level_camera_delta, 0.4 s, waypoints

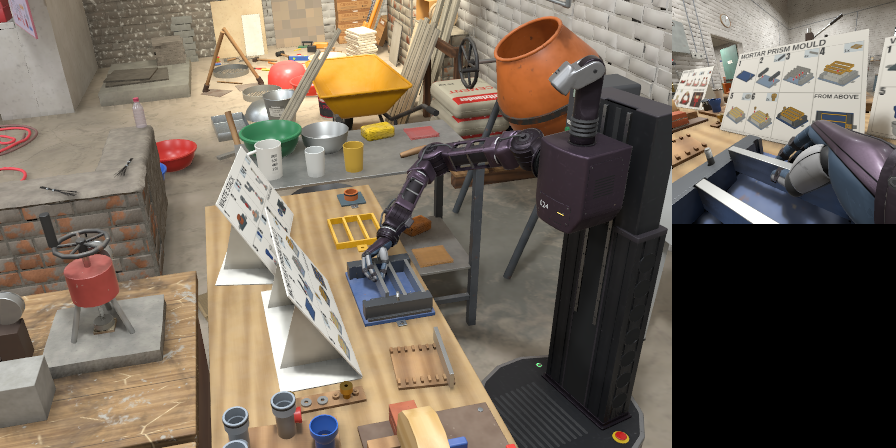R 61 971 1461, 11 67 -74, -93 -18 -30, 3, tips 13 31 104, 17 48 106, 1 46 105, -11 44 102, -23 43 91. Base. Camera 1031, -3 48 88, 100 6 0

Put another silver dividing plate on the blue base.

R501510500500500500497t503539475i498471483m502490495r501495497l500500500 B500500500
